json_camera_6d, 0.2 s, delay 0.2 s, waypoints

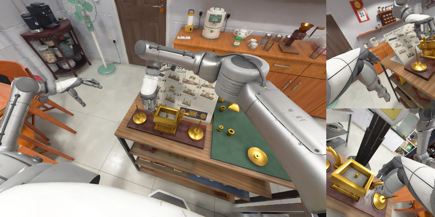R -50 -15 629, 1 64 77, -31 73 -60, 24, tips 15 31 135, 26 71 136, 7 70 136, -11 43 71. L -372 -67 666, 44 47 77, -55 81 -18, 104, tips 9 10 133, 25 -112 135, 6 -113 135, -11 -113 131. Base. Camera 652, 0 -63 -78
{"right": {"position": [-0.050, -0.015, 0.629], "rotation": [0.949, 0.235, -0.208, -0.314, 0.733, -0.604], "gripper": 0.024, "thumb": [0.015, 0.031, 0.135], "index": [0.026, 0.071, 0.136], "middle": [0.007, 0.070, 0.136], "ring": [-0.011, 0.043, 0.071]}, "left": {"position": [-0.372, -0.067, 0.666], "rotation": [0.711, 0.346, -0.612, -0.552, 0.814, -0.180], "gripper": 0.104, "thumb": [0.009, 0.010, 0.133], "index": [0.025, -0.112, 0.135], "middle": [0.006, -0.113, 0.135], "ring": [-0.011, -0.113, 0.131]}, "base": [0.000, 0.000, 0.000]}

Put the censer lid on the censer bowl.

{"right": {"position": [-0.050, -0.029, 0.612], "rotation": [0.945, 0.243, -0.220, -0.328, 0.730, -0.599], "gripper": 0.024, "thumb": [0.015, 0.030, 0.135], "index": [0.026, 0.071, 0.136], "middle": [0.007, 0.070, 0.136], "ring": [-0.011, 0.043, 0.071]}, "left": {"position": [-0.372, -0.067, 0.666], "rotation": [0.708, 0.350, -0.613, -0.561, 0.807, -0.188], "gripper": 0.104, "thumb": [0.009, 0.010, 0.133], "index": [0.025, -0.112, 0.135], "middle": [0.006, -0.113, 0.135], "ring": [-0.011, -0.113, 0.131]}, "base": [0.000, 0.000, 0.000]}
